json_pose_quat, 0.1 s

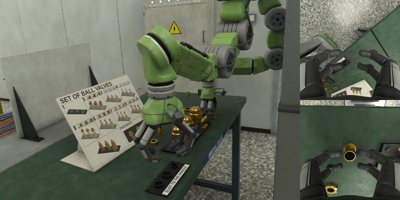R 281 -156 16, -1 0 -100, -4 100 0, 35, tips 18 -26 130, 18 26 130, -18 26 130, -18 -26 130. L 134 642 211, 0 0 -100, 67 74 0, 37, tips 19 27 130, 18 -26 131, -18 -26 130, -18 26 131. Base. Camera -140 1168 532, 48 -83 -29, -87 -48 -8
{"right": {"position": [0.281, -0.156, 0.016], "rotation": [0.004, 0.019, -1.000, 0.001], "gripper": 0.035, "thumb": [0.018, -0.026, 0.130], "index": [0.018, 0.026, 0.130], "middle": [-0.018, 0.026, 0.130], "ring": [-0.018, -0.026, 0.130]}, "left": {"position": [0.134, 0.642, 0.211], "rotation": [0.001, 0.360, 0.933, -0.002], "gripper": 0.037, "thumb": [0.019, 0.027, 0.130], "index": [0.018, -0.026, 0.131], "middle": [-0.018, -0.026, 0.130], "ring": [-0.018, 0.026, 0.131]}, "base": [0.000, 0.000, 0.000]}

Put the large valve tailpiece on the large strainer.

{"right": {"position": [0.282, -0.156, 0.006], "rotation": [0.002, 0.019, -1.000, 0.000], "gripper": 0.034, "thumb": [0.018, -0.026, 0.129], "index": [0.018, 0.022, 0.129], "middle": [-0.018, 0.022, 0.129], "ring": [-0.018, -0.022, 0.129]}, "left": {"position": [0.133, 0.642, 0.211], "thumb": [0.019, 0.026, 0.130], "index": [0.018, -0.027, 0.131]}}
